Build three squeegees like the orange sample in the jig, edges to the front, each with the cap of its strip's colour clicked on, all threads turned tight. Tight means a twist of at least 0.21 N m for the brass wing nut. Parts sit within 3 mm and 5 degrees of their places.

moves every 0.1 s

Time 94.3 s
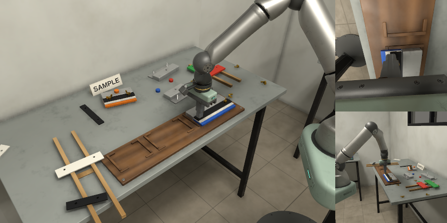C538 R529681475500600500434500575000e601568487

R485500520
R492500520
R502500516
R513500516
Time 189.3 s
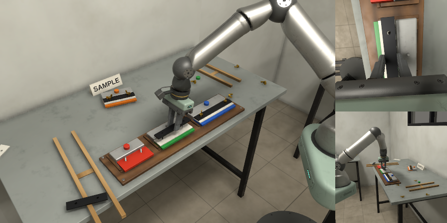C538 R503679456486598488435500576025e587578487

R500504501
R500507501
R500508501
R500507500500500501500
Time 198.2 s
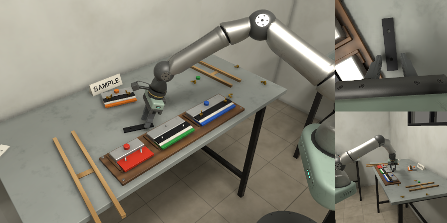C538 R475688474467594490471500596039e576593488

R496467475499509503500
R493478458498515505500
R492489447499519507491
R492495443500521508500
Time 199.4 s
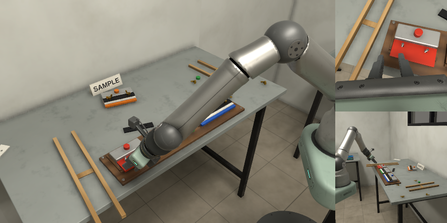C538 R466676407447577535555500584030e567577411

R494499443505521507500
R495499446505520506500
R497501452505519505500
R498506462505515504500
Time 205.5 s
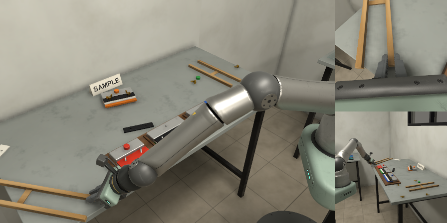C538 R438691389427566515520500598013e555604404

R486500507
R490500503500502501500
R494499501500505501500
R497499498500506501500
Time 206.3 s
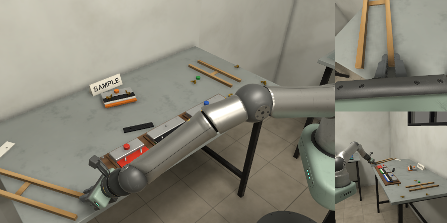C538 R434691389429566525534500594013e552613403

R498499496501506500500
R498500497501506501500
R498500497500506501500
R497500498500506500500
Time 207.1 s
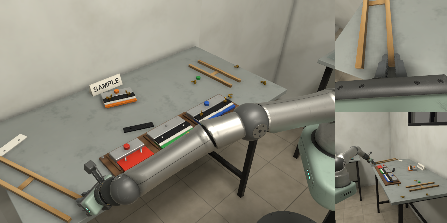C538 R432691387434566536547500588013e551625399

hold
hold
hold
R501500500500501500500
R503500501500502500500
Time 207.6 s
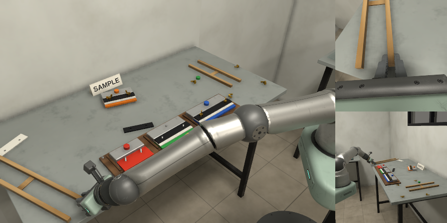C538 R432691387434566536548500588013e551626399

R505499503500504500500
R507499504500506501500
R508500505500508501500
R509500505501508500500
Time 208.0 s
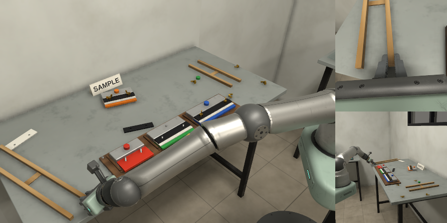C538 R435691389437566542555500583013e552625398

R508500505501507500500
R508500504500507500500
R510500504500508501500
R511500504500508501500
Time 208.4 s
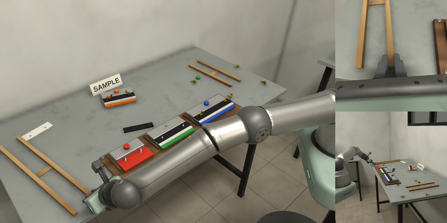C538 R439691391443566549565500576013e552625396

R510499504500507500500
R509499505500507500500
R509500504500507500500
R507500503501506500500
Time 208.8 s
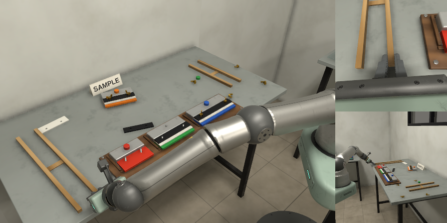C538 R444691393448566555573500569013e553624395

R505500502501504500500
R503500501500502501500
hold
hold
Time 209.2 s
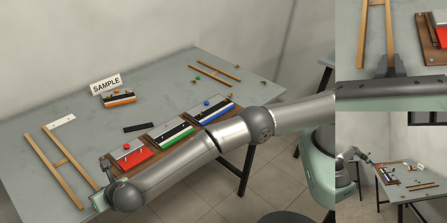C538 R445691393450566557575500566013e553624394

hold
R499500501
R498500502500501500500
R497500503
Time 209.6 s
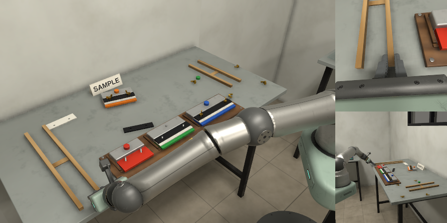C538 R444691394451566557576500565013e553625395

R499500504500502500500
R502500505500503500500
R505500504500505500500
R508500503500506500500
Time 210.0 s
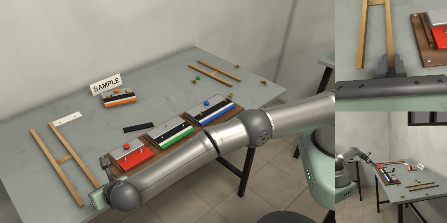C538 R446691395454566560579500561013e553627395

R508500503501506500500
R508500504501506500500
R508500503500506500500
R509500503500505500500
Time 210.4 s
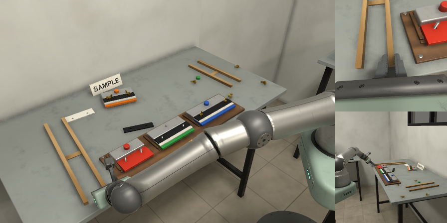C538 R449691397460566563584500554013e553627394

R507500503500505500500
R505500502501504500500
R503500501
R502500500500501501500
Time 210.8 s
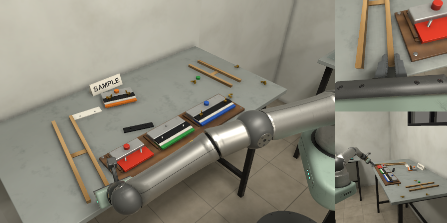C538 R451691398463566565587500550013e553627394

R500500500
R498500500500499500500
R497500499500497500500
R495500497500495500500
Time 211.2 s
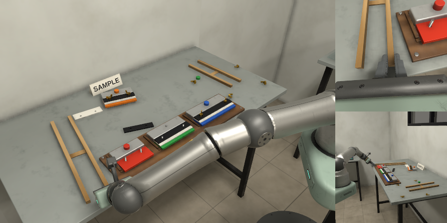C538 R451691397462566565586500551013e553626394

R492500496501493500500
R489500495501491500500
R489500494500489500500e498491506
R489500494500489501500
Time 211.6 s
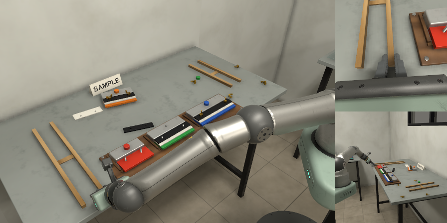C538 R446691395452566558577500564013e553624395

R489500494500490501500
R491500495500491500500
R493500496500493500500
R495500497500496500500
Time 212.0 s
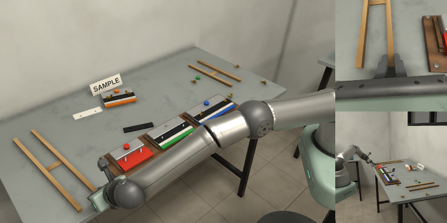C538 R442691393445566551568500573013e552621397

R497500498500498500500
R498500500500498501500
R499500500
hold
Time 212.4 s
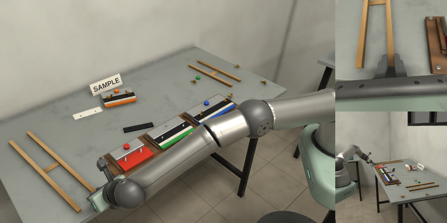C538 R442691393444566550567500574013e552620397

hold
R500500500501500500517
hold
R500499500
hold
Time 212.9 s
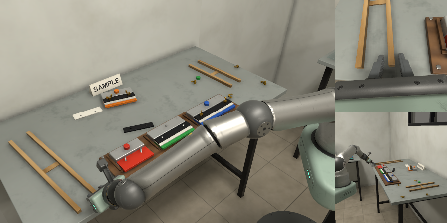C538 R442691393444566551567500574030e553621397

R500496500
R500490500
R498482508
R496476520500498500500
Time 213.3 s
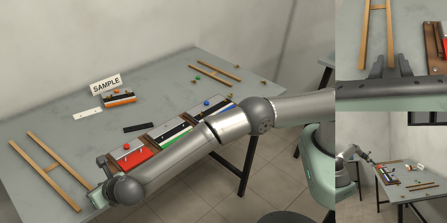C538 R441686394444565551567500574030e553617398

R494479535500496500500
R492488549500495501500
R490498557500494501470
R489500560501494501500
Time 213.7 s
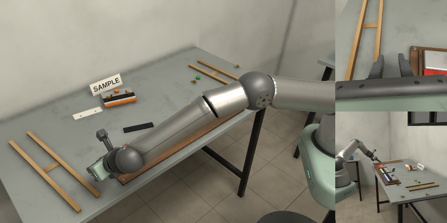C538 R438681414440565547561500579025e553605409

R490499560501493501500
R490500559500493501500
R490499560500494501500e497495537
R490500560501494501500e497499539
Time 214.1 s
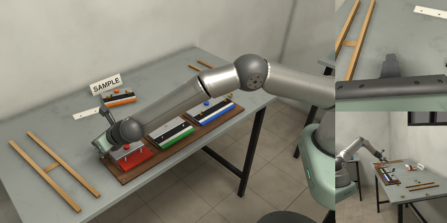C538 R433680440434563541553500585000e552601423

R490500559501493501500e498502538
R489500558500493501500
R489500559500493501500
R490499560501493501500
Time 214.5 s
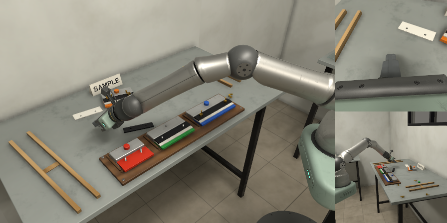C538 R429681467429562534544500590000e551603442

R490499559501494501500
R490500557500494501500
R491500552500494501500
R492499544501495501500
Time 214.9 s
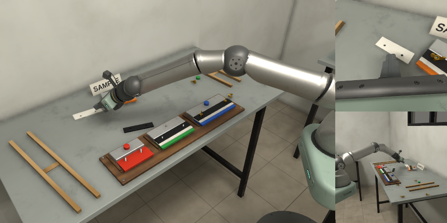C538 R425680492426561528535500594000e553615463

R494499532501496501500
R496500521
R498500512
R499501504500499500500
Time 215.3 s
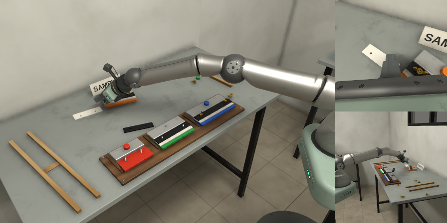C538 R423680502425560526532500595000e554625469

hold
hold
R500500499
hold
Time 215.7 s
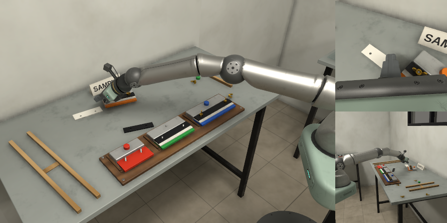C538 R423680503424560525531500595000e554625470

hold
R500505499
R501511499
R502518500500500499500
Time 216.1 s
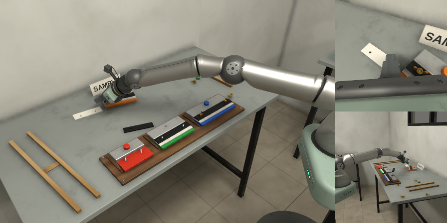C538 R423682502424560525531500595000e554626469

R502521500
R501518500500500499500
R500514500
R500511500
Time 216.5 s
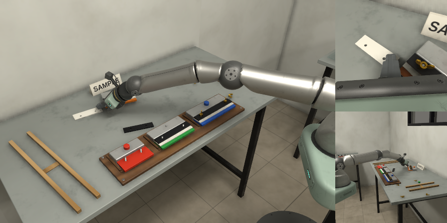C538 R424690502425562525531500595000e553631469

R500508499
hold
hold
R503507496499500497500
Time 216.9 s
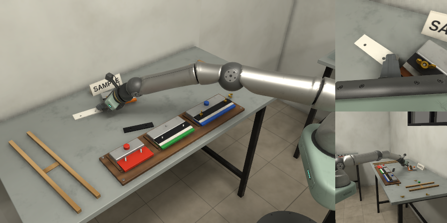C538 R423691502425561525531500595000e553632469

R507507491498500495500
R512507485497500492500
R517507480496500489500
R523506478496500487500e505476506
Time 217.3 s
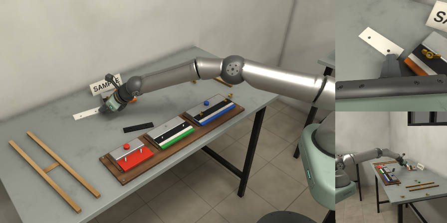C538 R428691497431568523531500595000e554624469

R527505480496500486500
R530505484495500485500
R531505488495500485500
R533505495495500486500
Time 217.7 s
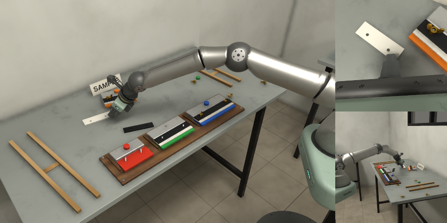C538 R440691490446582518532500595000e557614472

R534504501496500486500
R534504507496500486500
R533504511495500487500
R532503515496500489500
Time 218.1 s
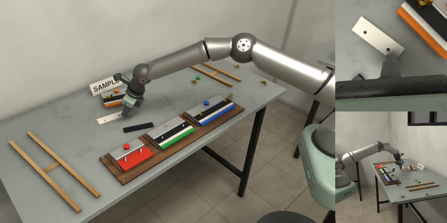C538 R454692492463592512532500595000e562609478

R531503516497500491500
R531503516
R531503517
R531503518500500499500e522484520
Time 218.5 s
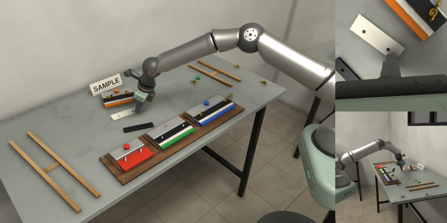C538 R467692499470595510532500595000e569602485

R531503517
R528503515
R523503512
R517503509
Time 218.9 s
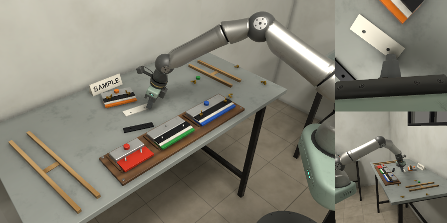C538 R479692505470595510531500595000e577596491

R511503507
R506503503
hold
hold
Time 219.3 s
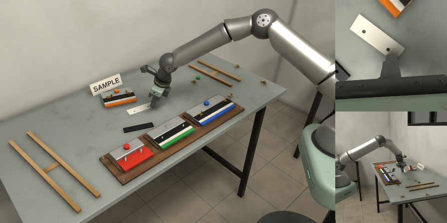C538 R481692506470595510531500595000e579595492

hold
R501496501500499499500
R500490501500498498540
R497483500499491496540
R495481499498482494540
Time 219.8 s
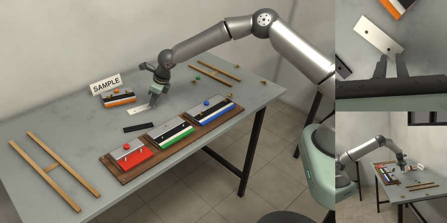C538 R481688506473596507525500597034e579595492

R493484500499475491522
R491488499500471489500
R491491499501470488500
R492491501502470489500
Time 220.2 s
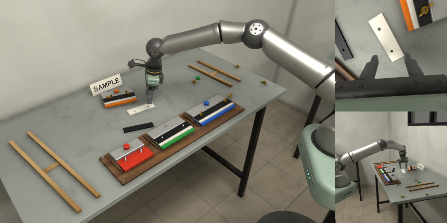C538 R478682506487599498483500599056e572605491

R493492500503474491500
R494493500503479493500
R496495502503486495500
R497497502502492497500
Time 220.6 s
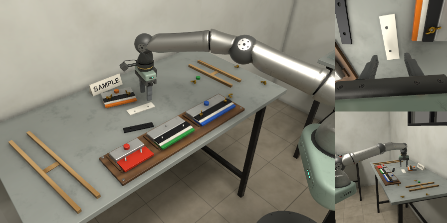C538 R475678507499600499453500588056e562614482

R499499501501496499500
hold
hold
hold
